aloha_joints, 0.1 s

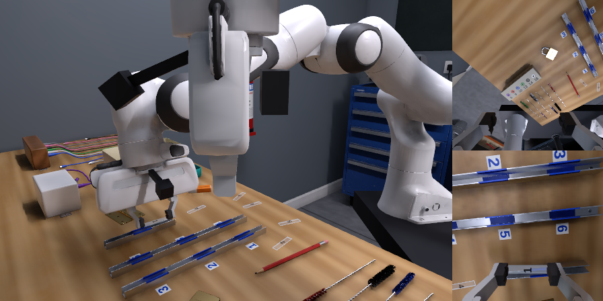R joints 22 50 3 68 13 66 74, 728 -17 47, -15 20 -97, 82 57 -1, 49. L joints 6 -8 4 121 1 66 10, 566 268 263, 0 0 -100, 0 -100 0, 80. Camera 552 550 358, 5 -96 -29, -100 -5 -2
[0.102, -0.132, 0.074, 2.112, 0.010, 1.159, 0.172, 1.00, 0.387, 0.879, 0.049, 1.178, 0.234, 1.154, 1.288, 0.61]

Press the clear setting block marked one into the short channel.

[0.102, -0.131, 0.074, 2.111, 0.011, 1.161, 0.171, 1.00, 0.365, 1.012, 0.058, 0.954, 0.211, 1.258, 1.215, 0.54]
